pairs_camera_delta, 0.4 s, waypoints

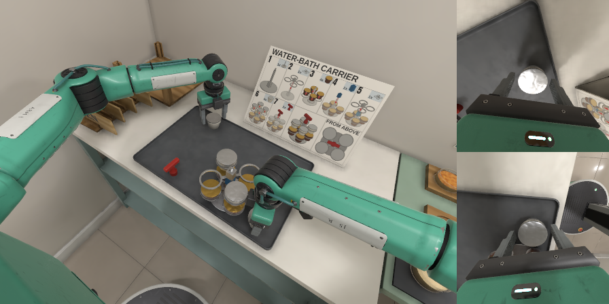R 86 183 609, -5 63 78, -33 72 -61, 76. L -57 -134 855, -5 63 77, 90 -30 31, 76. Base. Camera 628, 6 -63 -77

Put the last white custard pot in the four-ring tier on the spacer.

R: position x=-1 y=+0 z=+1 grip=-22 | L: position x=+0 y=+0 z=+0 grip=-22 | base forward=+0 left=+0 turn_left=+0.0
